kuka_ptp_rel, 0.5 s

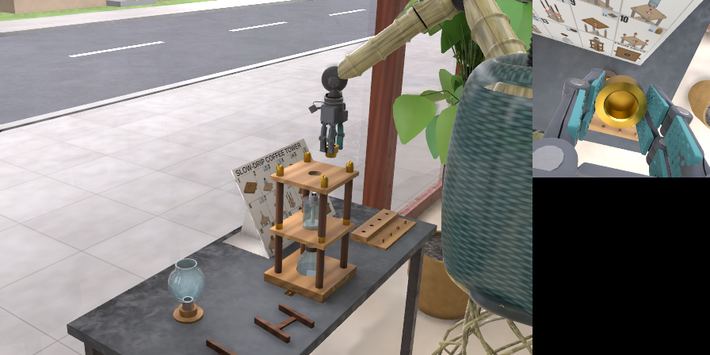R joints 138 45 12 101 -58 -52 25, 717 -476 283, 0 -1 -100, -7 -100 1, 47. Torso joints 715. Base. Camera -118 1305 919, 49 -79 -36, -85 -53 1

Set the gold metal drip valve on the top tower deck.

PTP_REL {A1 6.44, A2 -4.98, A3 0.95, A4 11.04, A5 0.70, A6 1.26, A7 10.39}
GRIP(38.1)
